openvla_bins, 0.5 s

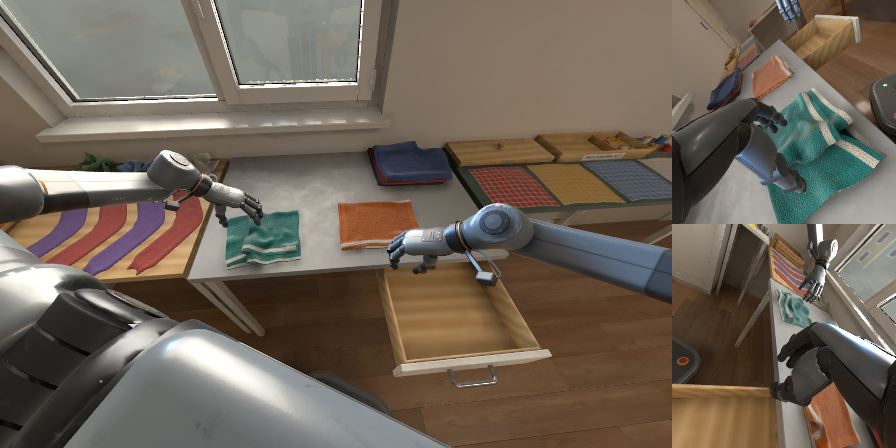R 174 103 551, -7 62 78, -93 -33 18, 34, tips 17 22 123, 26 72 125, 6 72 125, -15 72 121. L -292 -8 692, 2 65 76, -99 13 -8, 84, tips 17 3 124, 28 -97 125, 6 -97 124, -17 -97 121. Base. Head 22 50. Camera 1372, 0 -64 -77

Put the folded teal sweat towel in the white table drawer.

128 128 128 128 128 128 91 128 128 128 128 128 128 128 128 128 128 128 128 167 124 132 128 140 142 223 128 128 128 128 128 128 128 128 128 128 128 128 142 129 148 128 128
